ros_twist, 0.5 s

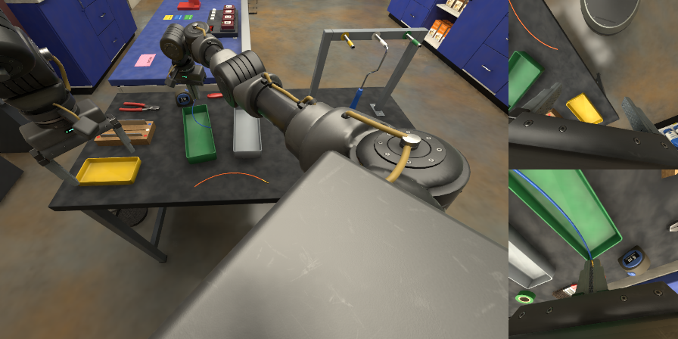R 744 -423 104, 11 -17 -98, 85 53 1, 4. L 526 -39 228, 0 0 -100, 0 100 0, 110. Camera 100 -55 571, 40 -44 -80, -74 -68 0

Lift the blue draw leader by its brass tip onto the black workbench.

right_twist: {linear: {x: 0.022, y: 0.140, z: -0.001}, angular: {x: -0.01, y: 0.01, z: 0.00}}
right_gripper: {position: 0.000}
left_twist: {linear: {x: 0.000, y: 0.000, z: 0.000}, angular: {x: 0.00, y: 0.00, z: 0.00}}
left_gripper: {position: 0.110}
